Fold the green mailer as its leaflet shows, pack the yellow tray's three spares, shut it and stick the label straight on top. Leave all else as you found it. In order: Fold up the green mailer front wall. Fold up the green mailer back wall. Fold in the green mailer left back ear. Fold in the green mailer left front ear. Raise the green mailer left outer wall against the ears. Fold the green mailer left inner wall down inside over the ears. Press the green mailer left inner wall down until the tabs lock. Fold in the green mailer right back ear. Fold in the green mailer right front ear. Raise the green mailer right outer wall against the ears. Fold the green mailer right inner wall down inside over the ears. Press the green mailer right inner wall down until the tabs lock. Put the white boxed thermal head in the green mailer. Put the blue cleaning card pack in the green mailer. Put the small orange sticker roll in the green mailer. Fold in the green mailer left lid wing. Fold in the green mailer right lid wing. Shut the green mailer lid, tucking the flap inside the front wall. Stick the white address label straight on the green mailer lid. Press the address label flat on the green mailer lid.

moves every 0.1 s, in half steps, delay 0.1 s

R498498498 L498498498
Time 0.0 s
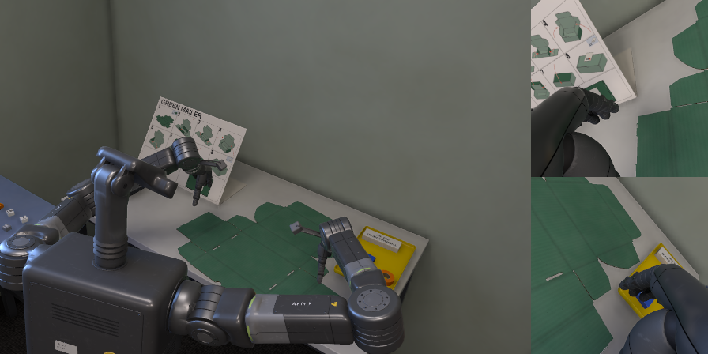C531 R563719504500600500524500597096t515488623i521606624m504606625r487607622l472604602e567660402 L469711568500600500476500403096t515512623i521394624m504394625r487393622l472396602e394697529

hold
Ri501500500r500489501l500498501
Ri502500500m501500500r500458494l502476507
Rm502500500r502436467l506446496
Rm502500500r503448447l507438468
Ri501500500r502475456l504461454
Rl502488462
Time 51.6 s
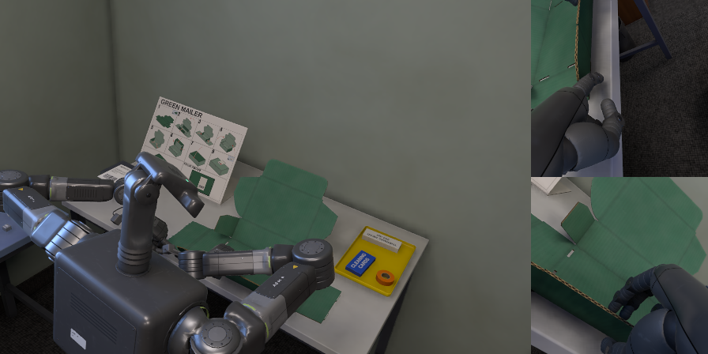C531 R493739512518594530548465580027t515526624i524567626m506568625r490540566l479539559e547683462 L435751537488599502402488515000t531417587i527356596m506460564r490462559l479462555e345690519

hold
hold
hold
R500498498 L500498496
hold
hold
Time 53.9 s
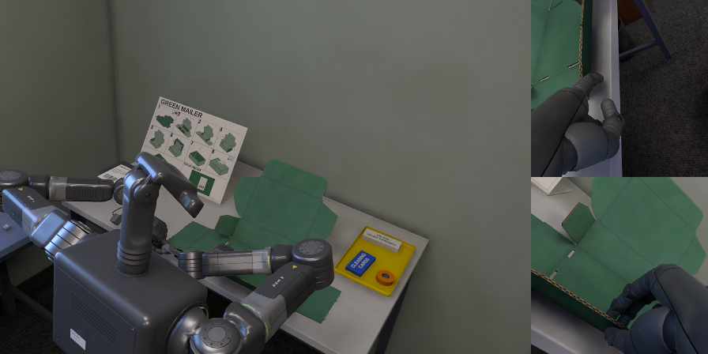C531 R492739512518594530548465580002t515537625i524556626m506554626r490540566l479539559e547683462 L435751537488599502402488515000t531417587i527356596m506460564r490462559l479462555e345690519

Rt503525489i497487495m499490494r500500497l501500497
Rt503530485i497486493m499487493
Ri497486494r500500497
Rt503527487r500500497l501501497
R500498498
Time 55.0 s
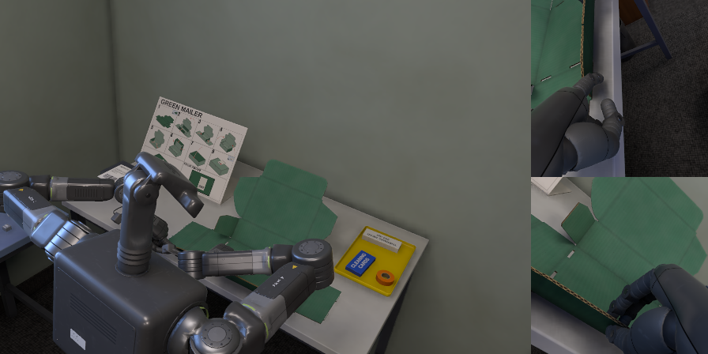C531 R492739512517594530548465581000t515540624i524553625m506553624r490540558l479540553e547684462 L436749539487599502402487516000t531417587i527357597m506460564r490462559l479462555e346692520

L568468555500516500500
Rr499501499l500501499 L581470538502522504500i498499500e603564560
L588474521502528506500i497499500e613546558
L590478499505534510500i496499499
Rm499488494r500502499 L585488477507534513500i497499498
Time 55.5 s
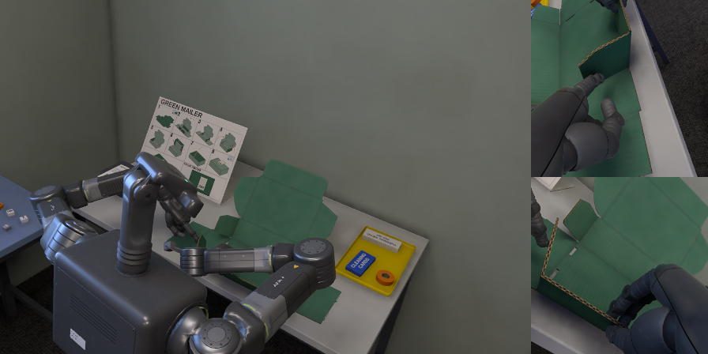C531 R492739512516595527549469582000t515540624i524553625m506553624r490541556l478541551e548682462 L453742551486599504406486532000t531417587i527357598m506460564r490462559l479462555e368709534

L570498450509530513500i499496495
L552506442507522510500i502496496
L520498478502506502500i505496496
L492490525498492496500i508497496
L456492552493480487500i508497496
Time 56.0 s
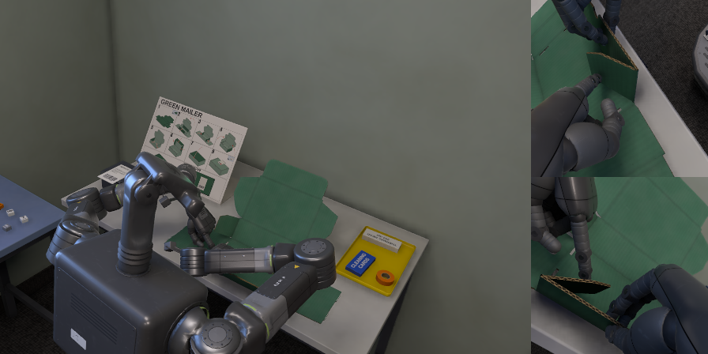C531 R492739512516595527549469582000t516540624i524553625m507553624r490543556l478542551e548682462 L468742543480597512417476550000t531417587i525355595m506460564r490462559l479462555e387713540

L434502549491478483500i506497495
L419508546493480483500i500498497
L419508542495486486500i496502503
L419508542497490490500i494503505
L425504538498494494500i496504505
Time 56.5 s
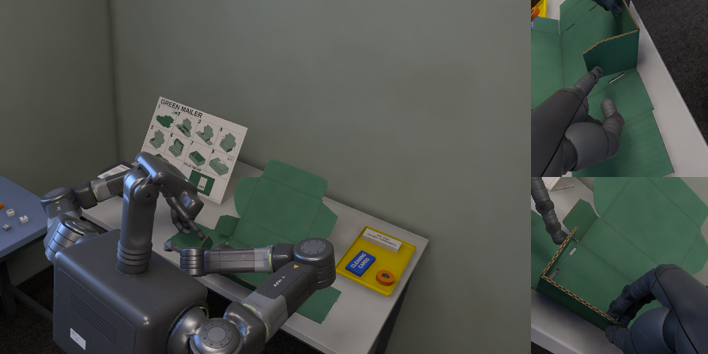C531 R492739512516595527549469582000t516540624i524553625m507553624r490543556l478542551e548682462 L453742555490599504408490537000t531417587i531352591m506460564r490462559l479462555e369710534

L452502524
hold
Li500500501
hold
hold
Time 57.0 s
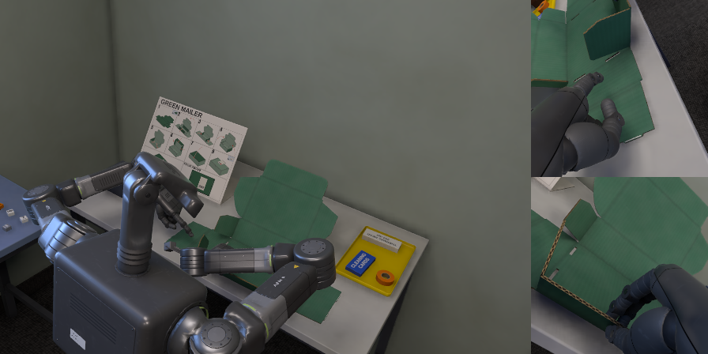C531 R492739512516595527549469582000t516540624i524553625m507553624r490543556l478542551e548682462 L442743561493600503407493535000t531417587i527356596m506460564r490462559l479462555e361707530

R502500498 L479494508500498498500
R502494498 L446486522498496494500i500499499
R504482502496502502500 L418484534497494492500
R506470506492502505500 L409484539497494492500
R511454513488500507500 L410498535497494492500i500499499
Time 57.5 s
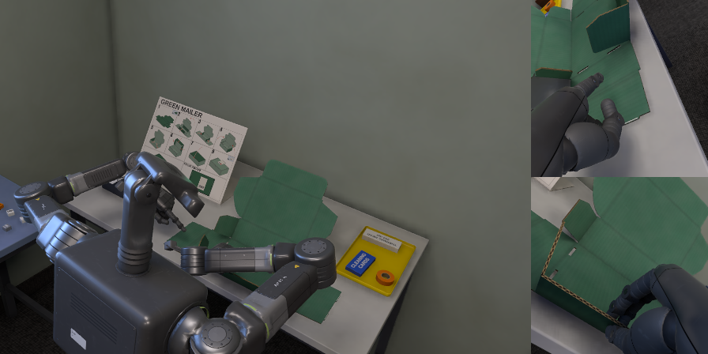C531 R493738512515595526549470582000t516540624i524553625m507553624r490543556l478542551e548682461 L434742565496600501406496533000t531417587i527355596m506460564r490462559l479462555e355703527

R516440521485500509500 L422516528497492490500
R522430530481500512500 L449536514497492490500i500499499
R527426540477500514500 L484550499497494492500
R523442532483500511500e507468487 L529544480
R511468517 L564524467e513518511
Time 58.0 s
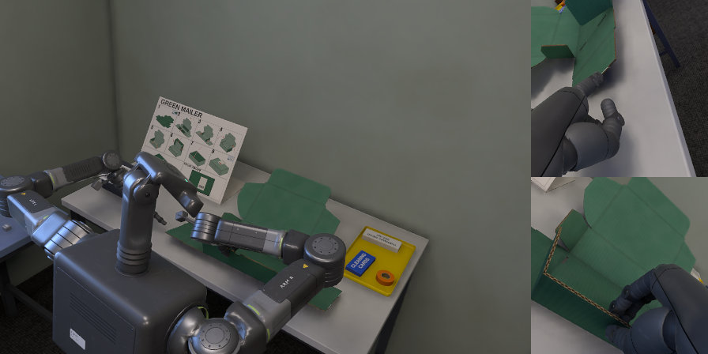C531 R496724518508599512551486585000t516541624i524553625m507553624r490543556l478542551e552675457 L418747570504600499404504527000t531417587i527355595m506460564r490462559l479462555e347695521

R502490502 L562504467e513514511
L535494481
hold
R500498498500500500500t504527487i496485493 L500498498
hold
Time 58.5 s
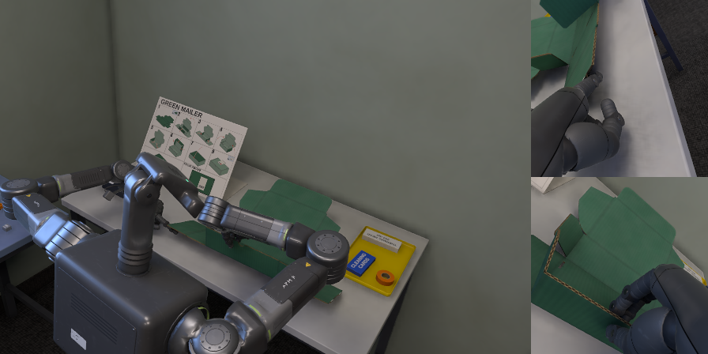C531 R498720520505600508552490585000t516541623i524553625m507553625r490543556l478542551e552672456 L428751566504600499404504527000t531417587i527354595m506460564r490462559l479462555e349698522

hold
R490524481508500495500 L506496498497500488500
R481550463517500491500 L512492499494500478500
R475570456521500488500 L520480502496502480500
R479570462521500488500 L529468506497504490500i500498497
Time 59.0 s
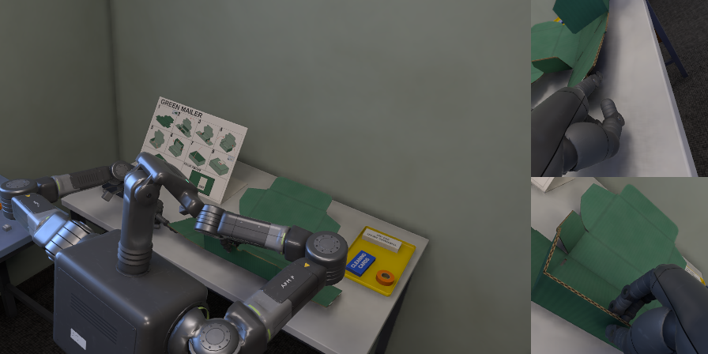C531 R496725517508599513551485585000t516541624i525553625m507553625r490543556l478542551e552674457 L430750566511599496404512527000t531417587i527354595m506460564r490462559l479462555e349698522

R486566471517500489500 L541448511500510496500i500497495
R490554479512500493500e479528520 L547434514500516498500i499497495
R497530492500500500500 L553428512500516502500
R504510504488500507500 L555434506500514504500i499496495
R511500515479500512500 L560444497502512506500
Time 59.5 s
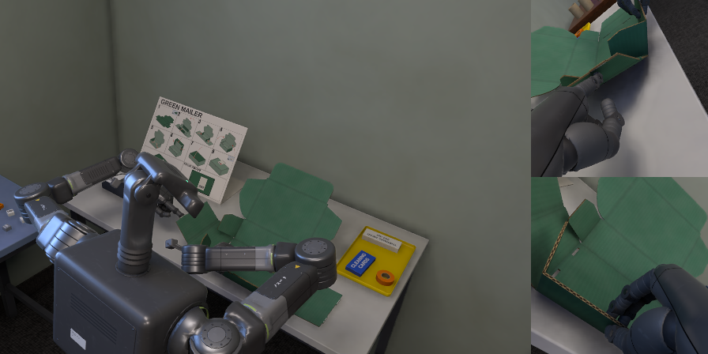C531 R493739512515596525550471582000t516540624i525552625m507552624r490543556l478542551e548682461 L439738569515599494408517536000t531417587i527355595m506460564r490462559l479462555e358705529

R514502519473500516500 L563456489502508506500
R516502523471500518500 L569468481502506504500i501497495
R516504521471498516500t503528486m498490495 L570480475502504504500i502499498
R511506513481498512500 L572492468502504504500i502501501
L568500467502504504500i501506507
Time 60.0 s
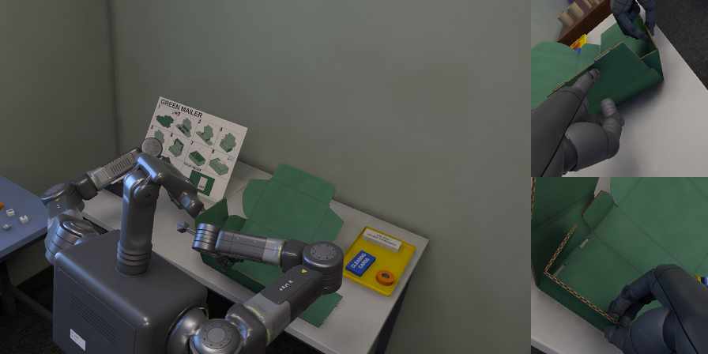C531 R495738516503600506552493585000t516539624i524552625m506551624r490543556l478542551e552682458 L455729566511599495410512543000t531417587i527351590m506460564r490462559l479462555e373708537

L544504475i499509511
Rt504529485i496487494m501492496 L519500488i498509510
Li497506507
L500498498i497502503
Li497498498
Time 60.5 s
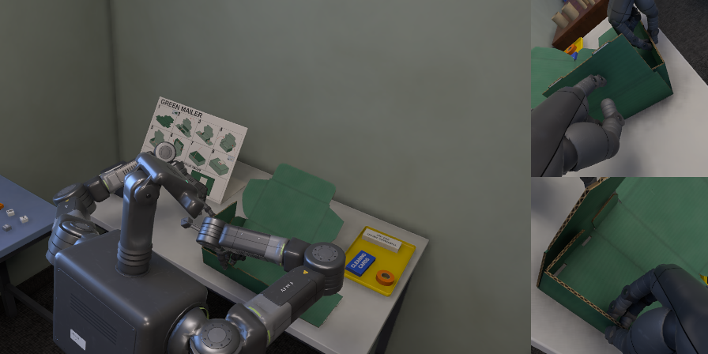C531 R495738517501600502552497586000t516539624i524552625m506551624r490543556l478542551e553682458 L464729561509599496411510544000t531417587i526362602m506460564r490462559l479462555e380710539

Li499492492
Rt503529486m499492496 Lt500503505i500496496m500501503r500502503l501501502
L500496500t493540532i497551524m499493540r499496539l501501529
L496496500t490562537i496582523m499467558r498463562l496476551
L496496500t488556528i497580512m497464550r498456554l492454548
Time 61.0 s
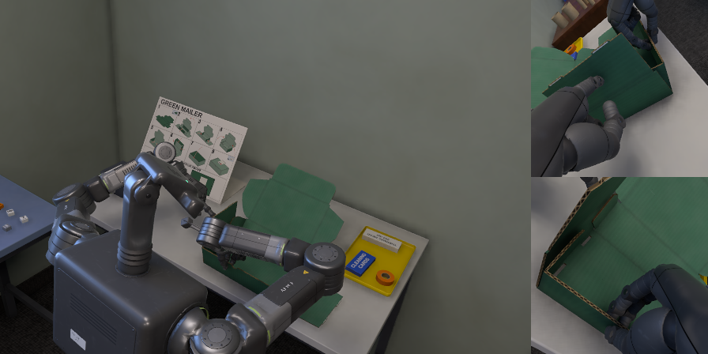C531 R496738517501600502552497586000t516539624i524552625m507551624r490543556l478542551e553682458 L464729561509599496411510544000t531418589i524359600m506461566r490463561l479463556e379710539

L498494500t489540510i499547493m497471522l493457526
L502492500500502500500t492519502i500507499m501487505l499477505
L508488499i500482505m501487504r500494501l500491500
L518486499500506500500t498504500i500476506m501487503
L528482496500508500500i500482503m501489502
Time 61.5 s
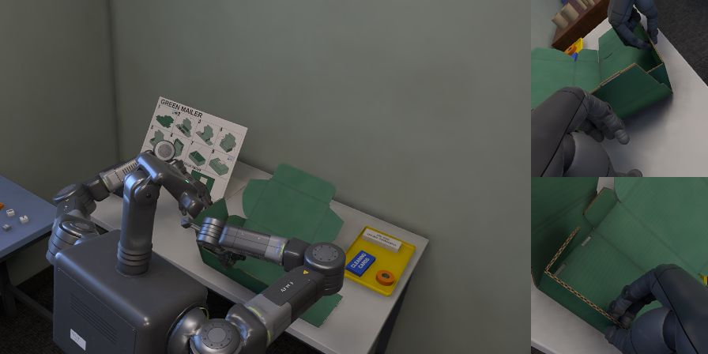C531 R496738517501600502552497586000t516539624i524552625m507551624r490543556l478542551e553682458 L463728562509599495411510545035t516484624i521443621m504426623r488422621l472422610e380710539

L538480493500510498500i500491501e537492513
L544480493500510498500
L546480492498508496500m499500500
L545484488498506496500m499502500
L543486485493504488500m499503499
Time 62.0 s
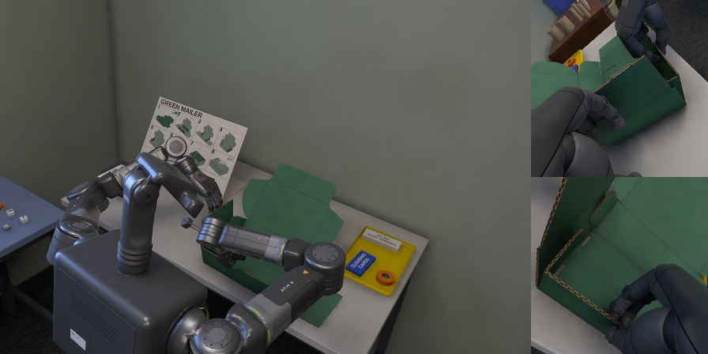C531 R496738517501600502552497586000t516539624i524552625m507551624r490543556l478542551e553682458 L471724561510599494415511551055t515487624i521420626m505414626r488419622l472418609e389708542

L540490479486502479500m500503499
L540496473482500471500m500502499
L542502467482500471500m500501500
L544512467484500473500
Rt502529486m499493497 L542522471486498475500
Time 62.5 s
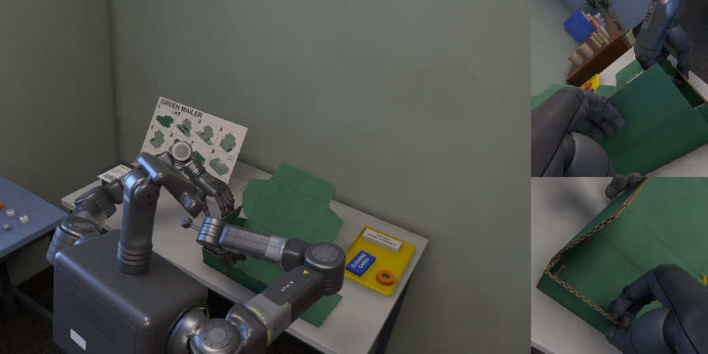C531 R496738517501600502552497586000t516539624i524552625m507551624r490543556l478542551e553682458 L484722555527595483420532550052t515487624i521420626m504420625r488419622l472418609e394714541

L536536477488496477500m500499500
L531550484488494479500i500497500
L521546490491494485500i500496500e492536481
L512528495
L506516498i499496500
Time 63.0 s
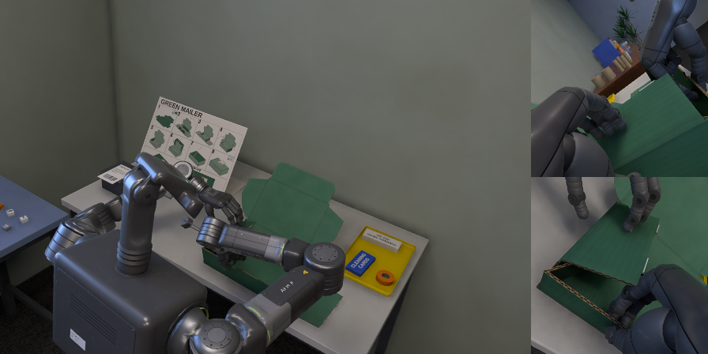C531 R496738517501600503552497585000t516539624i524552625m506551624r490543556l478542551e553682457 L492729550546585474427553543051t515487624i522422625m504420625r488419622l472418609e394725536

hold
Li499496501
Rt501521491i497490496m499495498
R504506500502502496500t500506498i499497499m500498499 Li499496501
R504502502508504493500t500499500i500501500m500501500
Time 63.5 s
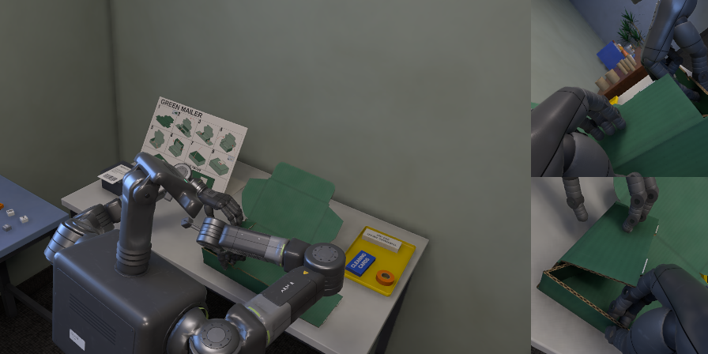C531 R495738516500600503552497585000t516539624i524552625m506551624r490543556l478542551e553682457 L492730550547584473428554543052t515487624i521421625m504419625r488419622l472418609e393725536

R506498504511504491500t500499500i500502500m500502500 Li499496501
R506494504511504491500t500499499m500503500e489488509
R504490502513504489500t500499499i501503500m500503500
R502486500515504487500t500495499i501509500m500507500r500499502l500499501 Li500499500m500502500
R500484500517502487500t499489500i501516500m500513501r500498504
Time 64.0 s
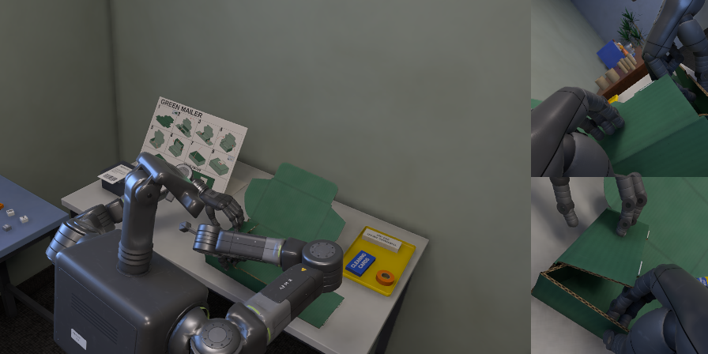C531 R497738517508599512556486582006t516534624i524554625m506555624r490543556l478542551e551681459 L493730550547584473427554542054t515487624i520417626m504419625r488419622l472418609e393725536

R500482502519502486500t499482500i501518500m500517502r500499503l500498505 Li501500499
R500484502521500486500t499480500i499524499m500519501r500499506l500499504 Li501501500
R502482502523500484500t500482500i498530498m500519500r500499505
R502482502523500484500t500490501i498532497m500514500r500500504l501499503 Li502502500
R500482504523498484500i499526496r500500502l501499503 Li502506500
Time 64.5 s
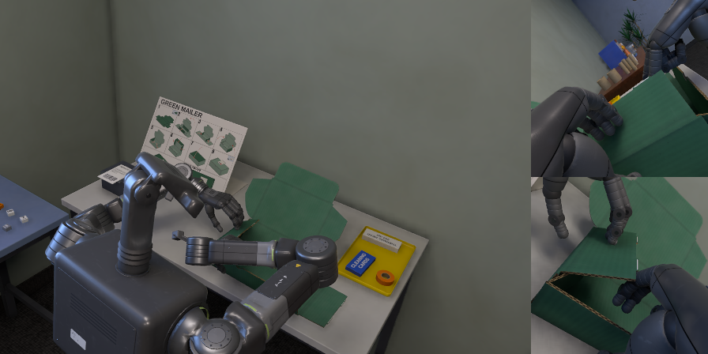C531 R498735518520594528553466577057t515510624i522583624m506581625r490541563l478540556e548680461 L493729551548584473427555542055t515487624i519413625m504420625r488419622l472418609e393725536

R500482504523498484500i500517497r500500502e481486514 Li502508500
R498486500521496484500i501506499m500501500l500500502 Li502508500m500499500
R496484498521494484500i502502500 Li502509501
R496486498523494484500i503498501r500500501 Li502510500m500498501
R496486498521492486500i504495502
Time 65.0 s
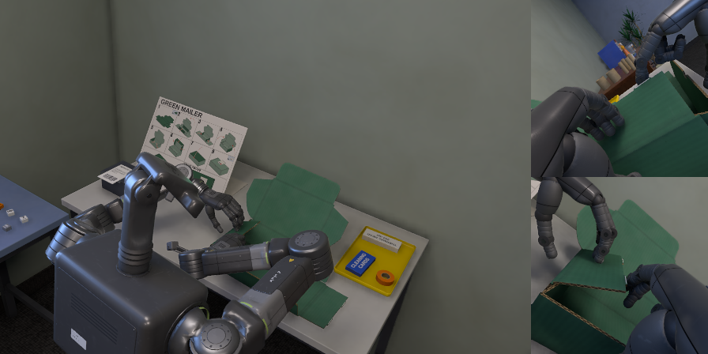C531 R498732519529585544547447571071t515508625i520602621m506586625r490541565l478539559e545678464 L493730550547584473427554542054t515487624i521416625m504421625r488419622l472418609e393725536

R498488500519492488500i504492503 Li501509500
R498486500515490491500i503490503 Li500509500
R496490500512488495500i502489502
R496490502510486497500i502490501e500484496
R498492502508486497500
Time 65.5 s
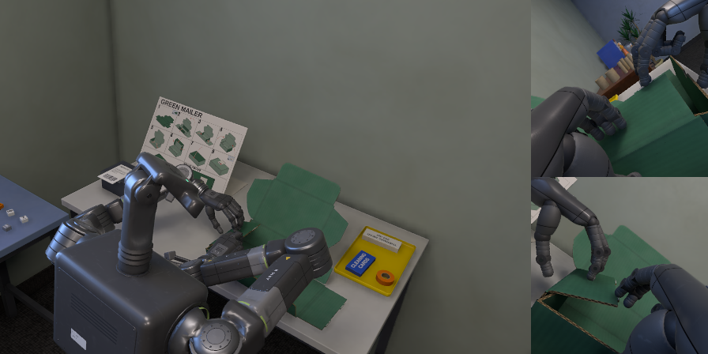C531 R497730520531575559537433565065t515508625i524589625m506586625r490541566l478539559e543677465 L493730550547584473427554542052t515487624i522421626m504419626r488419622l472418609e393725536

R496490504506484498500i500498500
R492492507504482498500 Li499506499
R487494511504480496500e515502489
R479498516502474496500e523516484 Li499505499
R468502523498468498500t500501499e531530480
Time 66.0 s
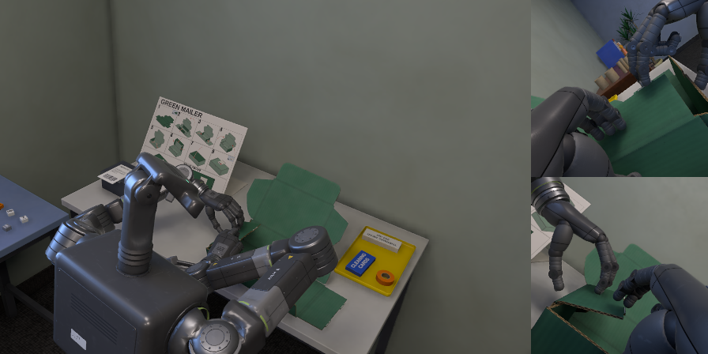C531 R495728522524571566524430567064t515507625i524585625m506586625r490541566l478539559e545674463 L493731550547584473427554542051t515487624i521422625m504419626r488419622l472418609e393725536

R466504527492468503500t500502499e536536475 Li500503500
R481506519482478505500e534528473 Lm500501500
R501506510476490506500 Li500502500
R506502502482496505500
hold
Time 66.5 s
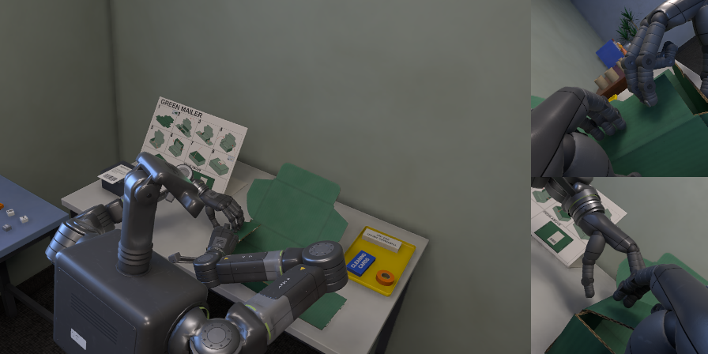C531 R489730527511578561513438577063t515508624i524585625m506586625r490541566l478539559e553680457 L493731550546584473427554542051t515487624i521422625m504419626r488419622l472418609e393725536

Li499502500m500501499
R502498498t499501501 Li499501500
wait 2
Rt499500500 L477480516502500506500i500501500m500499501
L454460532507498512500
L436456551509494515500
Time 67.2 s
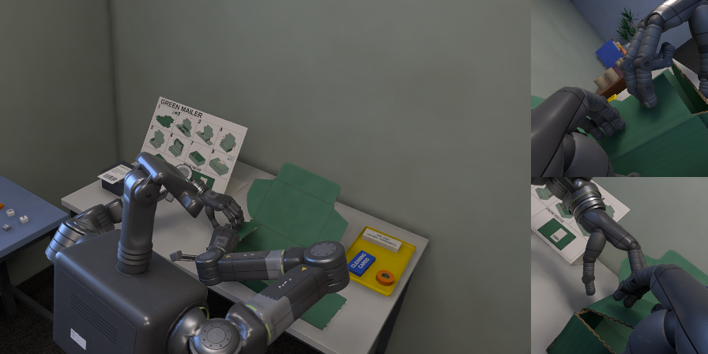C531 R490730527509580559513441579063t515508625i524585625m506586625r490541566l478539559e554679456 L492730551546585473427553543052t515487624i520420625m504420625r488419622l472418609e393725536

L430468558510492519500i500499500
Rr500499500 L427480568510488521500
L429486570512484521500i500498500
L453494546509488515500
Rm499498500 L479496518
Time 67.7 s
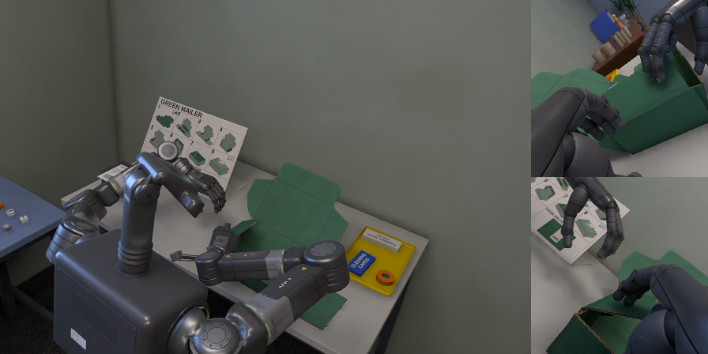C531 R490730527509580559513440579064t515507625i524585625m507587625r490540566l478539559e554679456 L474723567534593484416537540052t515487624i521421625m504419626r488419622l472418609e386714539

hold
hold
Rm499497500
Rr499500500
hold
Rm499496500 L502496496
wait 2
Rr500501500
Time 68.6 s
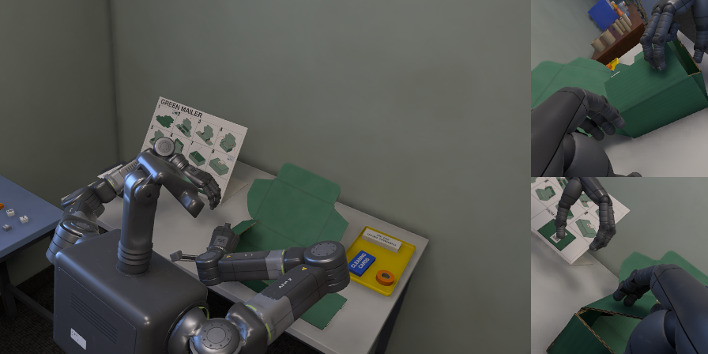C531 R490730527509580559513440579064t515508625i524585625m506587625r490540566l478539559e554679456 L471723569531594486414534538052t515487624i521420625m504419626r488419622l472418609e385713539

hold
Rm499495500r501501500
Lt514486500i500489500m500508500r499509501l499512501
Lt513484501i500487500m499509500r498511499
Rm499495500 Lt513473494i501487499m500512497r498513498l499512500
Lt507470489i502487498m501512496r500512497l500512499
Rr500500501 Lt505471487i503487497m501512495r501512496l502511499
Rt501500500 Lt502474484i502487497m501511495r502511496l503511498
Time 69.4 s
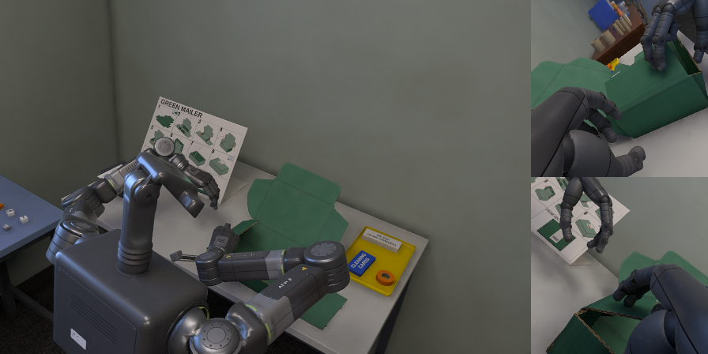C531 R490730527509580559513440579064t515507625i524585625m506587626r490541566l478539559e554679456 L472723569531594486414534538027t530460620i521404625m504432623r486433620l471433610e385713540

Rr499499501 Lt500476481i501487496m500511495r501511495l504510497
Rm500495500 Lt500480482i501487495m500511494r501511494l504510497
Lt500484485i501488495m500510494r501510494l504509496
Lt500488489i501488494m501510493r502510493l504509496
Rm499495499 Li501488493m501509492r502509493l503509495
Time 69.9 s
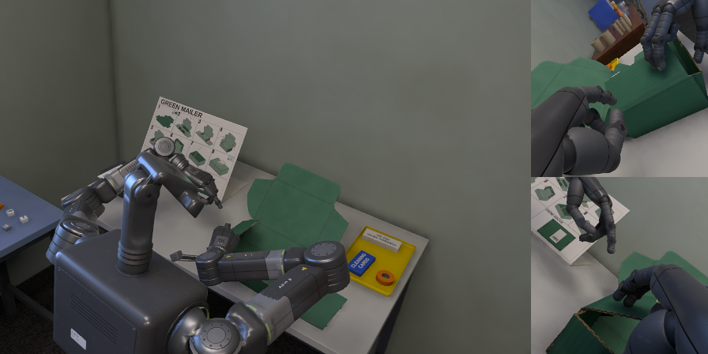C531 R490730527509580559513440579064t515507625i524585625m506586626r490540567l478539559e554679456 L472723569531594486414534538000t532425596i524383618m505450615r488451612l476449606e385713540

Rt499500500r500500499 Lt500496498i501490494m500509492r501509493l503509495
Lt499499499i501492494m500508492r501508492l503509494
L502504502500500502500t503500498i501494495m500508492r501508492l505508494
Rm499495499 L506532524505498512500t503500497i500496496m500507491r501507492l507507494
Rr501500500 L510566547510498521500t503500498m500507491r501507491l509505493e537494511
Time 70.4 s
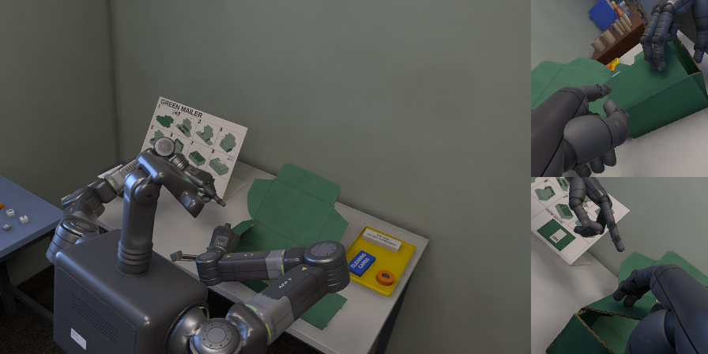C531 R490730527509580559513440579064t515507625i524585625m506586625r490540566l478539559e554679456 L472723569531594486414533538000t533417589i525370611m505464603r490465600l477465597e385713540

L513584559510496523500t498501500m500506491r501506491l507504493
L515580559507496517500t496500500i501495496m500505490r501506491l505503494
Rt500501500r500501500 L516574557505494510500m500503492r501505491l504501496
L520568553504494504500m500502494r500504491l505501496
L543564543500492494500i500496496m500500495r500503492l504500496
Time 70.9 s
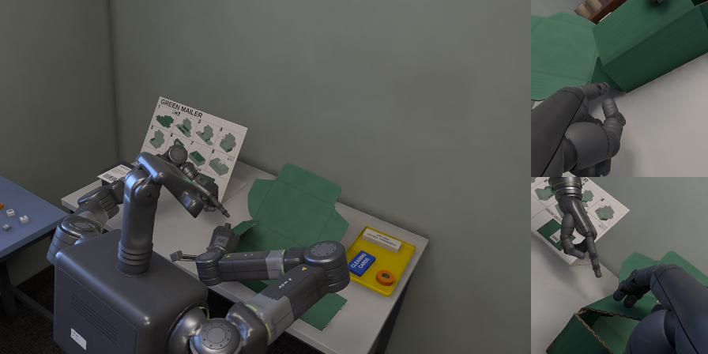C531 R490730527509580559513440579064t515507625i524585625m506586625r491540566l478539559e554679456 L474740582517598492409519538000t532417587i525367608m505472589r492473589l482470590e397713542

L569558531497492486500i500496496m500499496r500501494l504500496
Rm500495500r499500501 L579536510497496486500i500496496m500499496r500500495l504500496
L573512490500502494500i501496496m500499496r500500495l504500496
L564496471502508498500i501496495m500499496r499500495l504500496
L553492462502512500500i501496495m500499496r499500495l504500496
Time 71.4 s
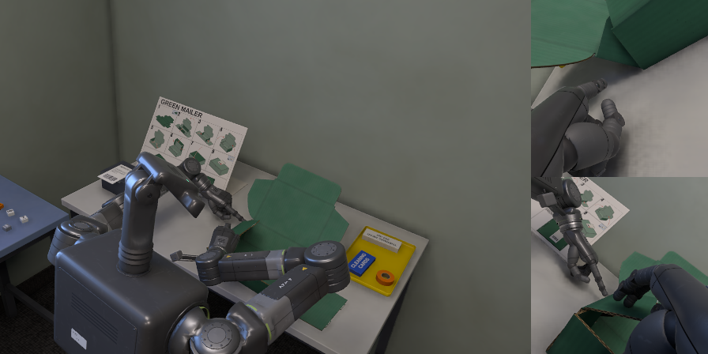C531 R490730527509580559513440579063t515507625i524585625m506586625r490540566l478539560e554679456 L489754590524597491409525534000t531417587i526362603m505472581r492475579l483472584e414715542

Rt499501499 L532494469i500496495m500498496r499499496l504500496
Lr500499496l503500496
L502498496m500498497r500499496l503500496
L500496498i501496495m500498497r499499496l503500496
Lm500498497r499498497l503500496
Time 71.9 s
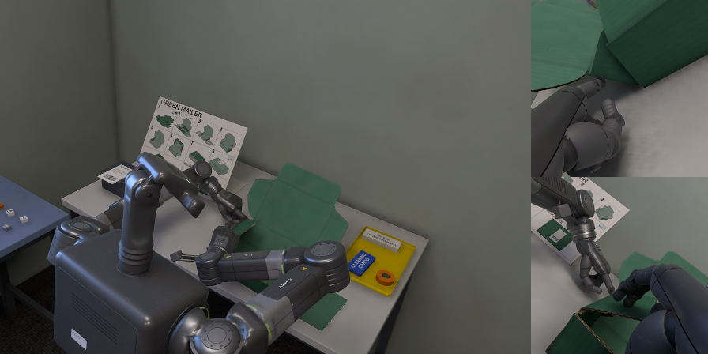C531 R490730527509580559513440579063t515507624i524585625m506586625r490540566l478539560e554679456 L496754584523597490411525538000t531417587i526360601m505470575r492474573l483473579e418715541

Rt500501501r501499500 Lm500498497r499498497l502499497
L498494496500502500500i500496495m500498497r499498497l502499497
L493486490500512500500m500498497r499498497l502499497
R504500498498502500500 L489476483500522500500m500498497r499498497l502500496
R518500497492504501500 L486476475500524500500i502496495m500498497r500498497l501500496
